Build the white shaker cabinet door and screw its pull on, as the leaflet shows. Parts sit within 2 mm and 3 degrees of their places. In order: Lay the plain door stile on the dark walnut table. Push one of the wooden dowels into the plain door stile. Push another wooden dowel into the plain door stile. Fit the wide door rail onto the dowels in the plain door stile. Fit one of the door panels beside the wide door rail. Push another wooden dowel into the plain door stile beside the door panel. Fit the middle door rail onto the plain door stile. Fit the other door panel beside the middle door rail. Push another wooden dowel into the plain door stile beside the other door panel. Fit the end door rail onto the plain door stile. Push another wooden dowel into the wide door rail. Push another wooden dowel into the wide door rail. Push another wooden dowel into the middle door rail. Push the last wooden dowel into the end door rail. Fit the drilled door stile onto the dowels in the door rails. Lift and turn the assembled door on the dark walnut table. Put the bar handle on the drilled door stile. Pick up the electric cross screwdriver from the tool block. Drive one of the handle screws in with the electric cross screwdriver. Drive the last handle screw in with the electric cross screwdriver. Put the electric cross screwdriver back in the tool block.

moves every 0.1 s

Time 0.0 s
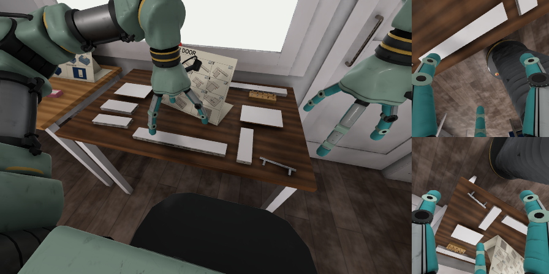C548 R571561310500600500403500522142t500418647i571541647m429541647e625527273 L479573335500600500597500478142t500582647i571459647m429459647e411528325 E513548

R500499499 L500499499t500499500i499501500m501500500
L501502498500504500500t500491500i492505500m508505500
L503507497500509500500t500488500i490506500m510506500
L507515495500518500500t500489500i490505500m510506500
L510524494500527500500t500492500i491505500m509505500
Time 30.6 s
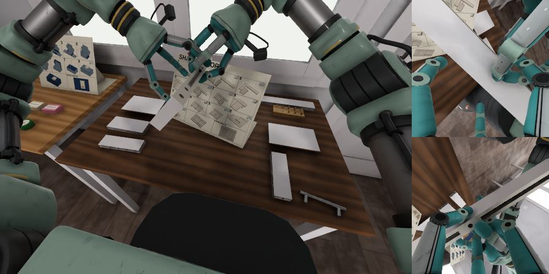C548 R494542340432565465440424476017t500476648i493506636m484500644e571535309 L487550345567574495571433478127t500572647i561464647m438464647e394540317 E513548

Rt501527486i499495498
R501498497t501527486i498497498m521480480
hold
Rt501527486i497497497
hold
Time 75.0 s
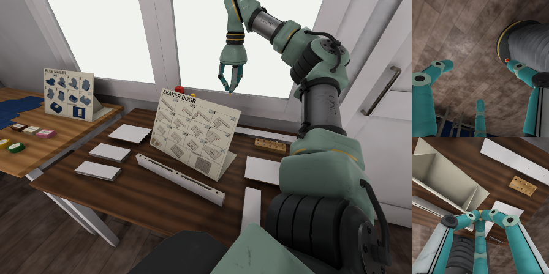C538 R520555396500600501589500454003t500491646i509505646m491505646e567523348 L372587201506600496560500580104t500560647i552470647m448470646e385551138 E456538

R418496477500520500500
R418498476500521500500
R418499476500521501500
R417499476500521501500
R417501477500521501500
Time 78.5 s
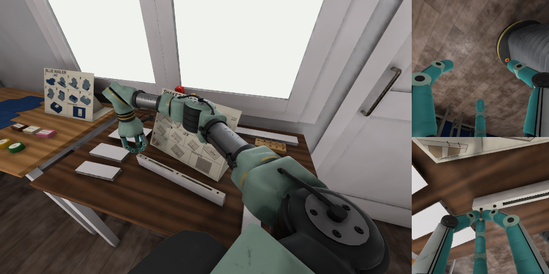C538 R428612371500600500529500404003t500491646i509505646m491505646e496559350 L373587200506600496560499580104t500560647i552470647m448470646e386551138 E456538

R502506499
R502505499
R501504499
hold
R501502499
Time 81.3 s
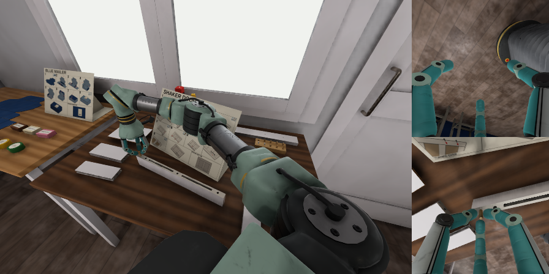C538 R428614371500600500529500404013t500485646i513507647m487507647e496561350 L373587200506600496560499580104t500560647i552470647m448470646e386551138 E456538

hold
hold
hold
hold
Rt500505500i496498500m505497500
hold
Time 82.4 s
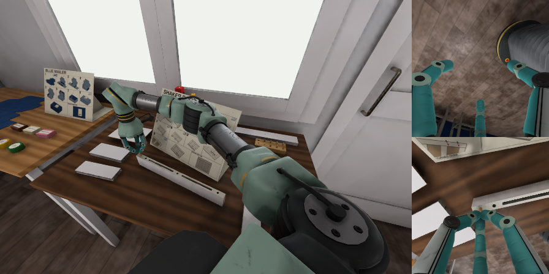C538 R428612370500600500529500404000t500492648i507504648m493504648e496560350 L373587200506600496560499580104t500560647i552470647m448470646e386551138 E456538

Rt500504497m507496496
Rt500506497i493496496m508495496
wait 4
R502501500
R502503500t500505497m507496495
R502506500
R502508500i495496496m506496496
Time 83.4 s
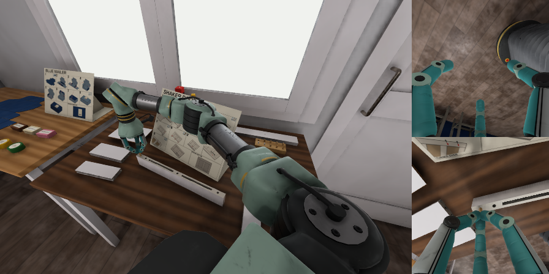C538 R428612370500600500529500404000t500493647i506503647m494504648e496560350 L373587200506600496560499580104t500560647i552470647m448470646e386551138 E456538

R502511500t500507497i492495495m509494495
R501512500m509495495
R501514501t500507497
R502516501i491496495
R502518501
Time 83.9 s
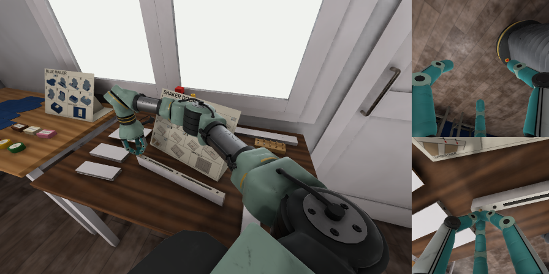C538 R428614371500600500529500404000t500495646i505503647m495503647e495562351 L373587201506600496560499580104t500560647i552470647m448470646e385551139 E456538

R502518501
R502518501
R502517501
R502517501500500499500
hold
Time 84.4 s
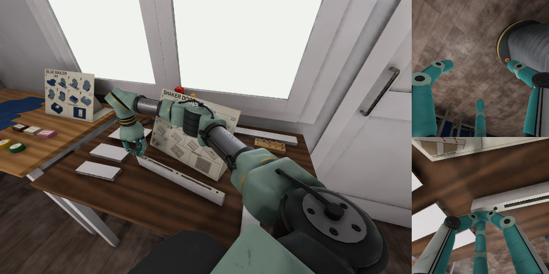C538 R427616371499600500529501404000t500495646i505503646m495504647e495563351 L372587201506600496560499580104t500560647i552470647m448470646e385551140 E456538

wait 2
R502511500
R502505500
R502495500
R502485500500500500500
R502478500
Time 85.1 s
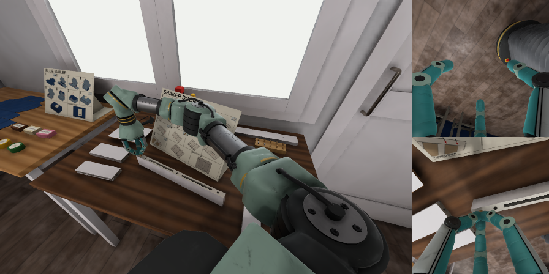C538 R428614371500600500529500404000t500495647i505503647m495504647e496562350 L373587201506600496560500580104t500560647i552470647m448470646e386551138 E456538

R502473499m509494495
R502478498t500507497i490494495m511493494
Rt500508496i489493494m512492493
Rt500510495i487492493m514492492
Ri487492491m514492491
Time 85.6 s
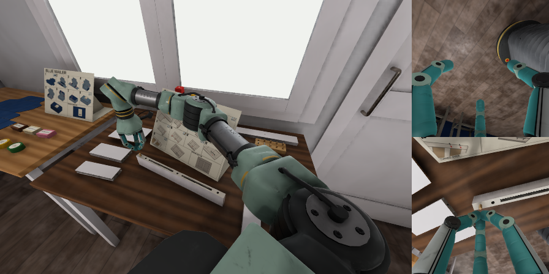C538 R428608370500600501529501404000t500493647i506503648m494504648e496557351 L373587200506600496560499580104t500560647i552470647m448470646e386551138 E456538

Rt500511494i486492491
Rt500508495i489494493m511493493
Rt500504498i495497497m506496497
Ri494497497m506496496
R505492501t500503498i496498497m505497497
R512482502500499500500t500498498i501501498m499500497
R522464504500497500500t500492499i507504499m493503499
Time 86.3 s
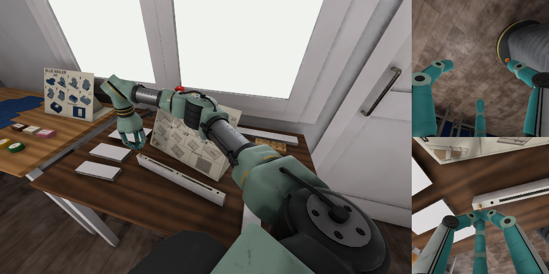C538 R430605371500600501529501404001t500491646i507504647m493504647e497556351 L373587200506600496560499580104t500560647i552470647m448470646e386551138 E456538

R532446505500496500500t500491500i508505500m491505499
R540431506500495500500m493504500
R546423506500494500500t500497500
R549421507499494500500e535451504
R551421508499494500500
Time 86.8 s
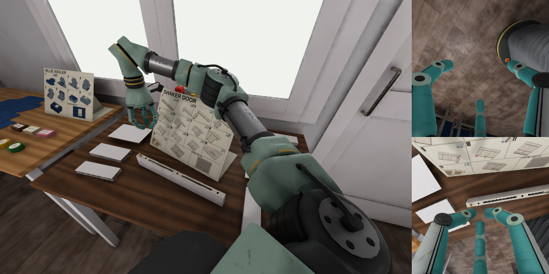C538 R445579373499600501536501407018t500483646i515509647m485508646e510540355 L373587200506600496560499580104t500560647i552470647m448470646e386551138 E456538

R557426509499493500500
R565434510500492500500m501500500
R575447512500490500500
R583462513500489499500
R589477514499489499500
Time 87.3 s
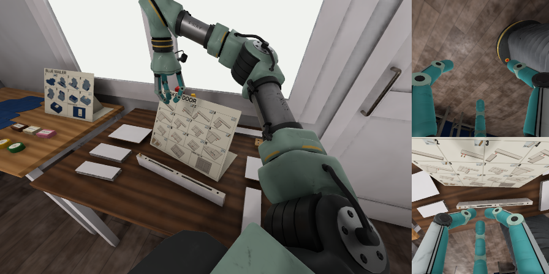C538 R468557378499600501546501411017t500483646i515509647m486508646e531524354 L373587200506600496560499580104t500560647i552470647m448470646e386551138 E456538

R592488515499489499500
R593495515499488500500
R593498515500488500500
R593499515500488500500
R593500515500488499500
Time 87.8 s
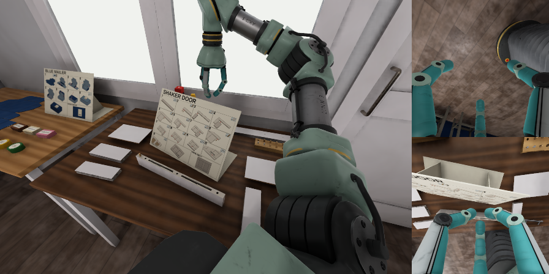C538 R507555385499600501561501420017t500483646i515509647m486508646e560523351 L373587200506600496560500580104t500560647i552470647m448470646e385551138 E456538

R593501514499488499500
R593503515500488499500
R591510514500488500500
R588522514500489500500
R581537513500489499500
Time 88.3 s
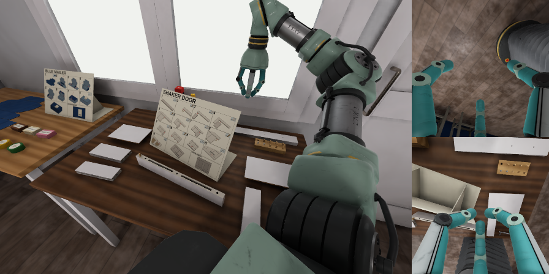C538 R543559391499600500572501431017t500483646i515509647m486508646e583528343 L372587201506600496560500580104t500560647i552470647m448470646e385551138 E456538

R571553511500491499500
R560566510500492499500e531560491
R550576508500493499500e526563491
R545580506500494499500e522561488
R543582505500494499500e522549484 Le499501501
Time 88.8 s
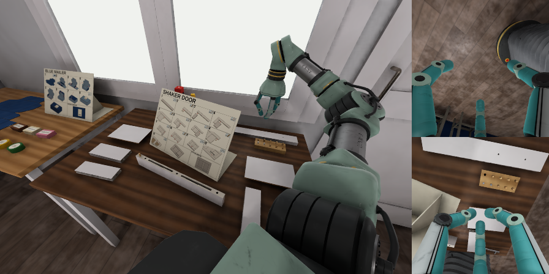C538 R565586395499600500579500439017t500483646i515509647m486508646e595550338 L372587201506600496560500580104t500560647i552470647m448470646e385551138 E456538

R542581505500495499500e520539483
R541581505500495499500e518527482
R538574504501496500500e515521484
R531560503e511512489
R521541502501498501500
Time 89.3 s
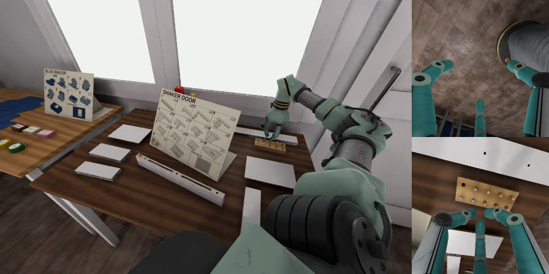C538 R579615397500600499583500444017t500483646i515509647m486508646e602562332 L372587201506600496560500580104t500560647i552470647m448470646e385552138 E456538

R512523501
R505508500501499500500
hold
hold
hold
hold
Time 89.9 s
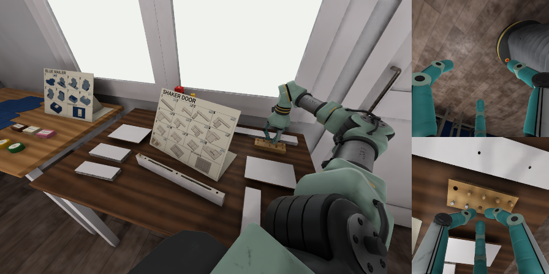C538 R581619398500600500583500445017t500483646i515509647m486508646e603562331 L372587201506600496560500580104t500560647i552470647m448470646e385552139 E456538

hold
R499498498
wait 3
R500499499
hold
hold
R500503499
R499508499
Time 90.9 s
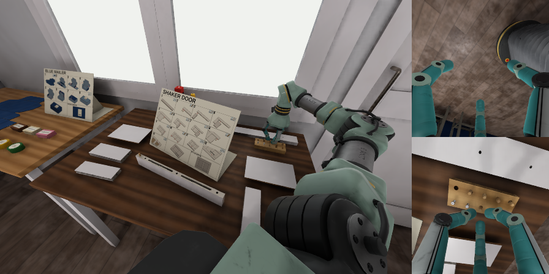C538 R581619397500600500583500445017t500483646i515509647m486508646e603562331 L372587201506600496560500580104t500560647i552470647m448470646e385552139 E456538

R499514499
R499517500
R500516500
R500513499
hold
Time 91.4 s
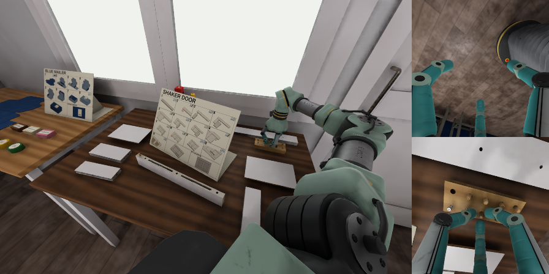C538 R581626398500600500583500445017t500483646i515509647m486508646e603562331 L372587201506600496560500580104t500560647i552470647m448470646e385552139 E456538

hold
hold
hold
hold
hold
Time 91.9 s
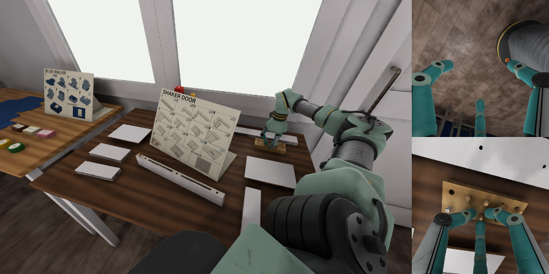C538 R581627398500600500583500445017t500483646i515509647m486508646e603563331 L372587201506600496560500580104t500560647i552470647m448470646e385552139 E456538

Rt500503500i496498499m502499500
Rt500505500i495497499m504498500
hold
Rt500505500i496497500m504498500
Rt500505500i496498500m504498500
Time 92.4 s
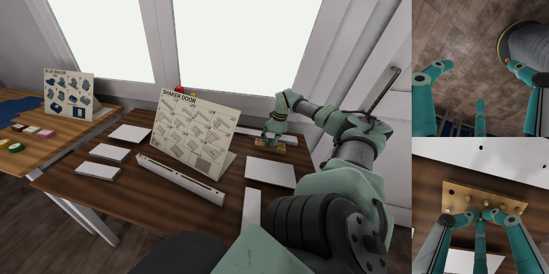C538 R581627398500600500583500445007t500488646i510506646m490506646e603563331 L372587201506600496560500580104t500560647i552470647m448470646e385552139 E456538

Rt500505500i496498500m504498500
Rt500501499i498499499m502499499
Rt500504497i494496496m506496496
Rt500506496i491495494m508495494
Ri492495495
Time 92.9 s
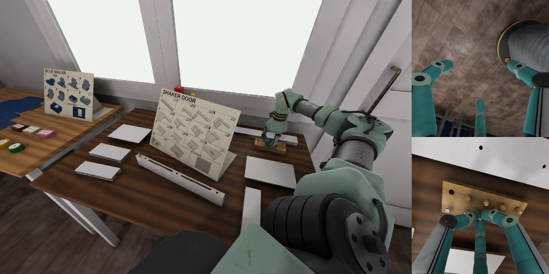C538 R581627398500600500583500445004t500490646i509505646m491505646e603563331 L372587201506600496560500580104t500560647i552470647m448470646e385552139 E456538

hold
Ri493496496m507496496
hold
hold
hold
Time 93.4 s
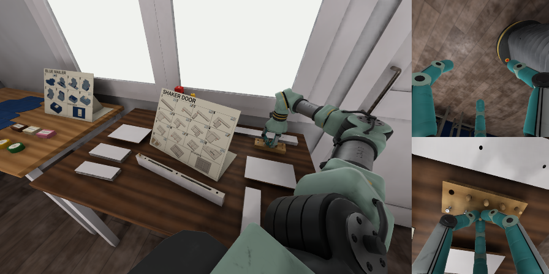C538 R581627398500600500583500445003t500490646i508505646m491505646e603563331 L372587201506600496560500580104t500560647i552470647m448470646e385552139 E456538

hold
hold
hold
hold
hold
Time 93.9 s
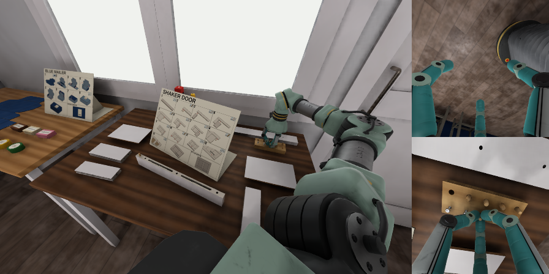C538 R581627398500600500583500445003t500490646i508505646m491505646e603563331 L372587201506600496560500580104t500560647i552470647m448470646e385552139 E456538

hold
hold
hold
hold
hold
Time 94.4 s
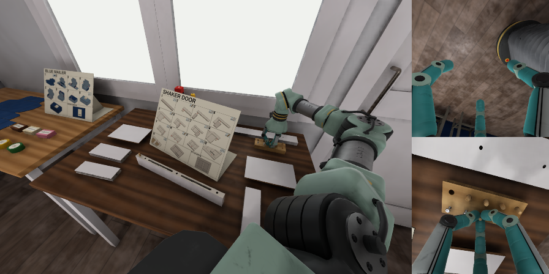C538 R581627398500600500583500445003t500490646i508505646m491505646e603563331 L372587201506600496560500580104t500560647i552470647m448470646e385552139 E456538

hold
hold
hold
hold
hold
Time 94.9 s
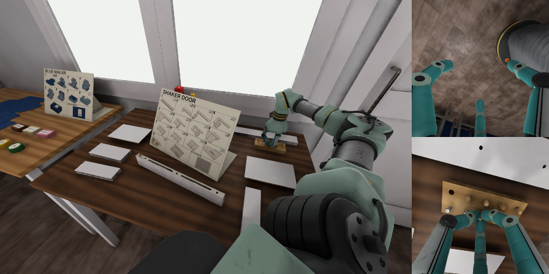C538 R581627398500600500583500445003t500490646i508505646m491505646e603563331 L372587201506600496560500580104t500560647i552470647m448470646e385552139 E456538

hold
hold
hold
hold
hold
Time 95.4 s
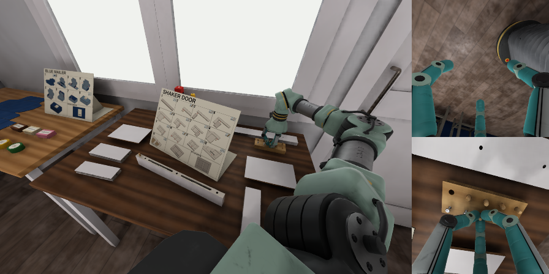C538 R581627398500600500583500445003t500490646i508505646m491505646e603563331 L372587201506600496560500580104t500560647i552470647m448470646e385552139 E456538

hold
hold
hold
hold
hold
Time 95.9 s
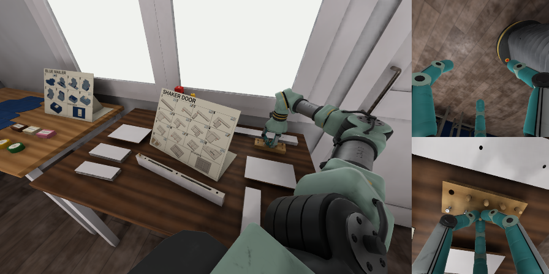C538 R581627398500600500583500445003t500490646i508505646m491505646e603563331 L372587201506600496560500580104t500560647i552470647m448470646e385552139 E456538

hold
hold
hold
hold
R501492499
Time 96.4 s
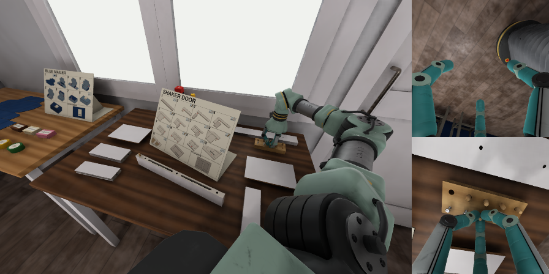C538 R581627398500600500583500445003t500490646i508505646m491505646e603563331 L372587201506600496560500580104t500560647i552470647m448470646e385552139 E456538

R500483498
R498470490501496499500
R495460479501492499500
R490455460500484499500
R486455443500478500500
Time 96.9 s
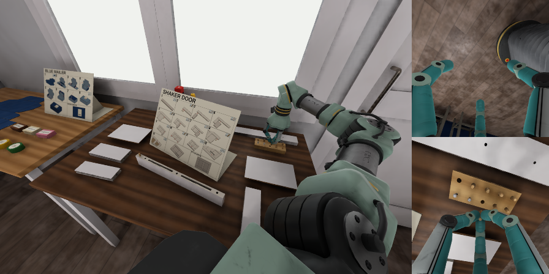C538 R579616393500600501587500451003t500490646i508505646m491505646e606564327 L372587201506600496560500580104t500560647i552470647m448470646e385552138 E456538

R482456431500473500500
R481456425500471500500e526490464
R480456423499470500500e525479464
R479457422499469499500e522471467
R479457423499469499500
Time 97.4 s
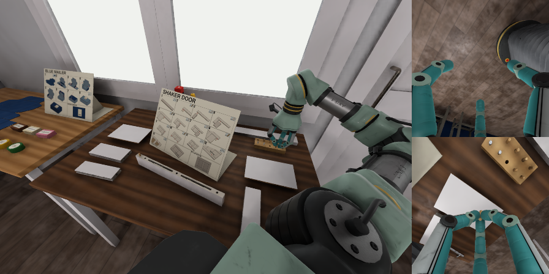C538 R572599365500600502599500487003t500490646i508505646m491505646e616561313 L372587201506600496560500580104t500560647i552470647m448470646e385552139 E456538

R480459426499470500500e514474473 Le499500501
R483465436498475500500
R487473449498480500500
R492483467498487500500
hold
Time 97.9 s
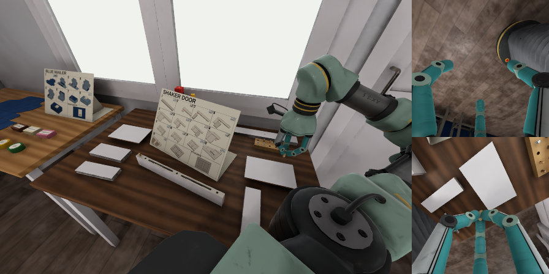C538 R566587343500600502598499518003t500490646i508505646m491505646e620553305 L372587201506600496560500580104t500560647i552470647m448470646e385552139 E456538

hold
hold
hold
hold
hold
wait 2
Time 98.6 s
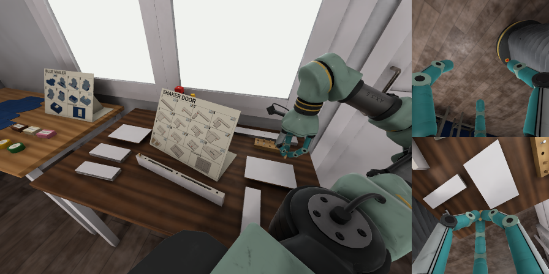C538 R565586341500600500598500521003t500490646i508505646m491505646e620553305 L372587201506600496560500580104t500560647i552470647m448470646e385552139 E456538

R501500500i492496495m506497497
hold
hold
hold
B500500501
B500504508
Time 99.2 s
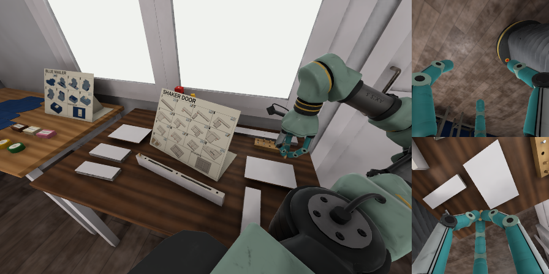C538 R565586341500600500598500521003t500491646i508505646m491505646e620553305 L372587201506600496560500580104t500560647i552470647m448470646e385552139 E456538

B501511521
R499498498 B502520537
B502527550
B502534562
B501538570
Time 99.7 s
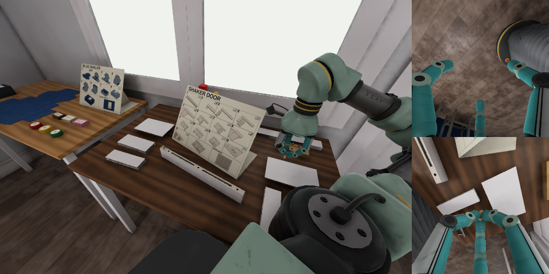C538 R565586340500600500598500521003t500491646i508505646m491505646e616553306 L372587200506600496560500580104t500560647i552470647m448470646e385552134 E456538

B501541576
B501542578
B502541576
B502537570
B501532561
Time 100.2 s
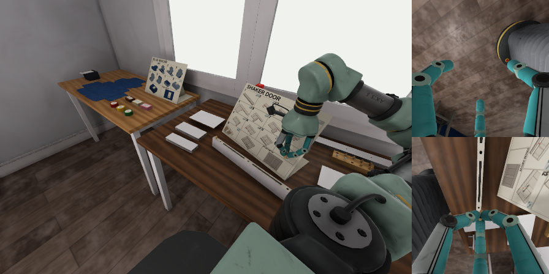C538 R565586341500600500598500521003t500491646i508505646m491505646e617553307 L372587201506600496560499580104t500560647i552470647m448470646e386552135 E456538

B501527550
B501519536
B501511520
hold
hold
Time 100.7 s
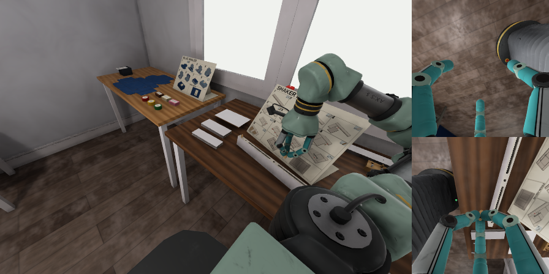C538 R566586341500600500598499521003t500491646i508505646m491505646e621553306 L373587201506600496560499580104t500560647i552470647m448470646e385552140 E456538

hold
hold
hold
R497502507500505500500
R495507518500512500500i493496496m507496496
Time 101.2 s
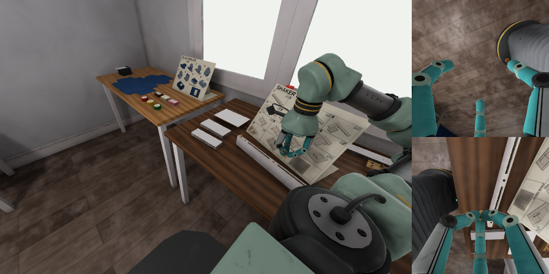C538 R565586341500600500598500521003t500491646i508505646m491505646e620553305 L372587201506600496560500580104t500560647i552470647m448470646e385552139 E456538

R491514535500521500500
R488519547500529500500
R485523556500534500500
R484525560501537500500e476508542
R484526562501538500500e474507541
